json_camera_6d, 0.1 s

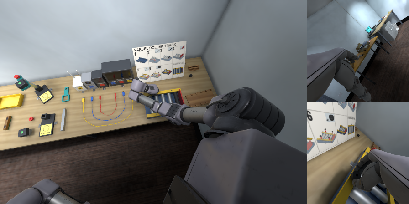R -6 -77 945, 0 37 93, 95 -28 11, 20, tips 11 27 124, 22 63 125, 5 63 125, -12 43 55, -28 40 51. L -487 558 451, 4 75 66, 36 -62 69, 96, tips 15 12 123, 26 -105 124, 5 -106 125, -16 -106 122, -40 -102 103. Base. Head -60 68. Camera 924, 0 -37 -93
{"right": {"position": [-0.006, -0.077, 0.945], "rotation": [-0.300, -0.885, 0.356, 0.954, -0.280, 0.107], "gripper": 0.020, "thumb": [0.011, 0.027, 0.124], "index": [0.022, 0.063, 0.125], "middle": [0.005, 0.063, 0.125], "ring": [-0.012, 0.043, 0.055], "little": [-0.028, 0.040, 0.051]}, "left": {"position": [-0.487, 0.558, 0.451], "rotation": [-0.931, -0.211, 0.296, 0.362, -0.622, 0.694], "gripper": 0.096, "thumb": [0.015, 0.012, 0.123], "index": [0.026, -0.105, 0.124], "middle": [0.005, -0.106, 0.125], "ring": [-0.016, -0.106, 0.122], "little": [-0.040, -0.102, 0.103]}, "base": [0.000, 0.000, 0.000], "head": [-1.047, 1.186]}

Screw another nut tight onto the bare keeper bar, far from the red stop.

{"right": {"position": [-0.007, -0.078, 0.945], "rotation": [-0.289, -0.888, 0.357, 0.957, -0.270, 0.103], "gripper": 0.006, "thumb": [0.019, 0.041, 0.120], "index": [0.021, 0.055, 0.123], "middle": [0.005, 0.057, 0.122], "ring": [-0.012, 0.042, 0.056], "little": [-0.027, 0.039, 0.051]}, "left": {"position": [-0.487, 0.557, 0.451], "rotation": [-0.931, -0.211, 0.296, 0.362, -0.622, 0.694], "gripper": 0.096, "thumb": [0.015, 0.012, 0.123], "index": [0.026, -0.105, 0.124], "middle": [0.005, -0.106, 0.125], "ring": [-0.016, -0.106, 0.122], "little": [-0.040, -0.102, 0.103]}, "base": [0.000, 0.000, 0.000], "head": [-1.046, 1.186]}
